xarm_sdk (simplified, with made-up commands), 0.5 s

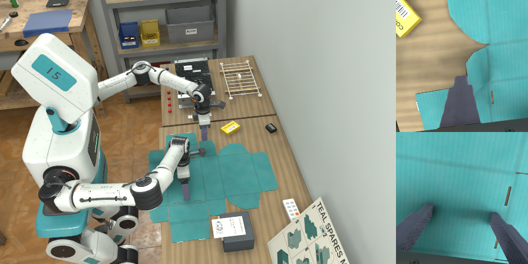R 462 -52 15, 1 0 -100, -2 -100 0, 100. L 575 174 72, 0 1 -100, -1 -100 -1, 0. Base. Camera 468 -977 1212, 5 72 -69, 99 -12 -5
right.set_servo_cartesian([461.9, -51.8, 14.9, 180.0, -0.4, -0.9])
right.set_gripper_position(664)
left.set_servo_cartesian([575.3, 174.1, 71.7, -179.5, -0.1, -0.6])
left.set_gripper_position(0)
base.move(0.0, 0.0, 0.0)

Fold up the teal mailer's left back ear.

right.set_servo_cartesian([461.4, -52.6, 4.0, 179.8, -0.2, -1.0])
left.set_servo_cartesian([574.9, 113.4, 60.8, -180.1, 0.0, -0.8])
base.move(-0.1, 0.0, 0.0)
